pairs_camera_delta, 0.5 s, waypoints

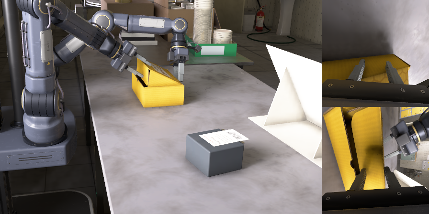R -65 -148 1575, 79 47 40, 56 -81 -15, 44. L 71 -110 1649, -3 99 -14, 29 -12 -95, 50. Base. Camera 532, 2 -94 -35

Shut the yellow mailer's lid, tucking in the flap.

R: position x=-6 y=+12 z=+2 rotation rx=-3.1 ry=-3.2 rz=+10.1 grip=+18 | L: position x=-1 y=-1 z=+0 rotation rx=-0.1 ry=-0.1 rz=+0.3 | base forward=+0 left=+1 turn_left=+0.0
